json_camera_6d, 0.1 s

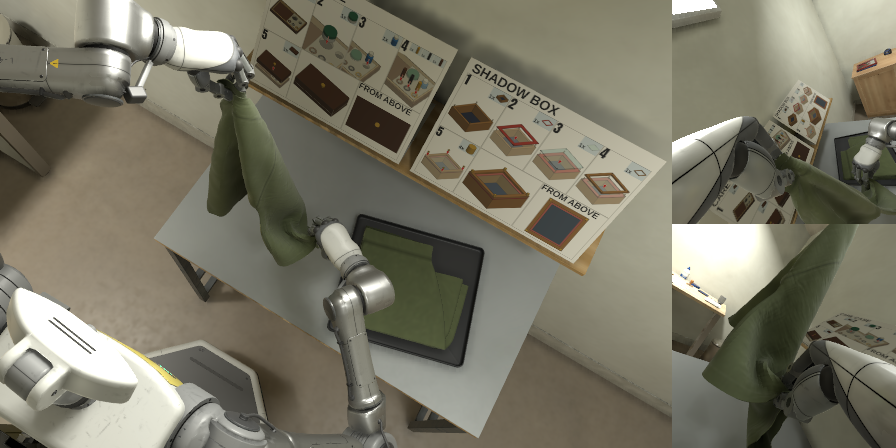R -45 27 1349, -31 -12 94, -39 -89 -25, 0, tips 18 47 133, 24 60 137, 6 58 135, -11 52 131. L -173 -215 946, 9 30 95, -96 27 1, 0, tips 18 -47 132, 18 -60 135, 7 -59 135, -11 -54 131. Base. Camera 2322, 8 -34 -94
{"right": {"position": [-0.045, 0.027, 1.349], "rotation": [-0.867, 0.443, -0.231, -0.388, -0.888, -0.247], "gripper": 0.000, "thumb": [0.018, 0.047, 0.133], "index": [0.024, 0.060, 0.137], "middle": [0.006, 0.058, 0.135], "ring": [-0.011, 0.052, 0.131]}, "left": {"position": [-0.173, -0.215, 0.946], "rotation": [0.254, 0.915, -0.314, -0.963, 0.270, 0.008], "gripper": 0.000, "thumb": [0.018, -0.047, 0.132], "index": [0.018, -0.060, 0.135], "middle": [0.007, -0.059, 0.135], "ring": [-0.011, -0.054, 0.131]}, "base": [0.000, 0.000, 0.000]}

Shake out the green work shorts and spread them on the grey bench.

{"right": {"position": [-0.045, 0.026, 1.349], "rotation": [-0.866, 0.443, -0.231, -0.387, -0.888, -0.249], "gripper": 0.000, "thumb": [0.016, 0.038, 0.132], "index": [0.025, 0.067, 0.135], "middle": [0.006, 0.070, 0.135], "ring": [-0.011, 0.069, 0.133]}, "left": {"position": [-0.174, -0.215, 0.945], "rotation": [0.254, 0.915, -0.314, -0.963, 0.270, 0.009], "gripper": 0.000, "thumb": [0.020, -0.071, 0.120], "index": [0.021, -0.041, 0.127], "middle": [0.006, -0.051, 0.131], "ring": [-0.011, -0.055, 0.131]}, "base": [0.000, 0.000, 0.000]}
